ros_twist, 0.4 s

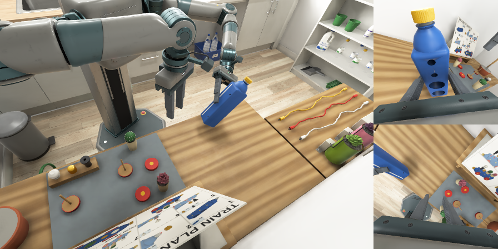R 577 -181 1058, 0 0 -100, 13 -99 0, 45. L 634 94 920, 44 -81 -39, -58 -59 57, 69. Base. Camera 844 -518 1506, -34 54 -77, 79 60 7

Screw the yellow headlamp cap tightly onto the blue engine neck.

right_twist: {linear: {x: -0.075, y: -0.157, z: -0.086}, angular: {x: 0.00, y: 0.01, z: 0.72}}
right_gripper: {position: 0.045}
left_twist: {linear: {x: 0.005, y: 0.114, z: 0.043}, angular: {x: -0.52, y: 0.40, z: 0.12}}
left_gripper: {position: 0.060}
cmd_vel: {linear: {x: 0.000, y: 0.000}, angular: {z: 0.000}}
